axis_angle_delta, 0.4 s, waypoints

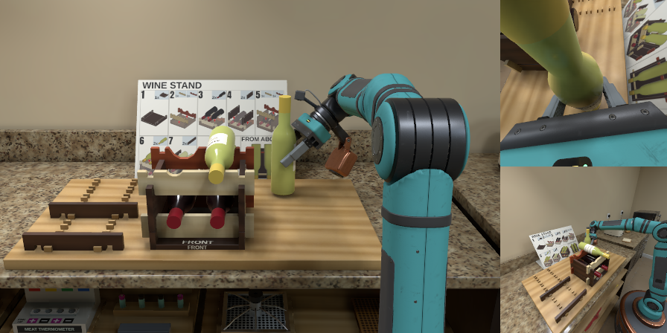R 707 41 1015, -6 76 -65, 100 7 0, 60. Camera -464 342 1450, 92 -17 -36, -19 -98 0

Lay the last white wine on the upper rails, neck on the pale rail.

position: -0.7 1.3 9.1; rotation: -0.79 -0.33 0.52 16.8; gripper: 4.9
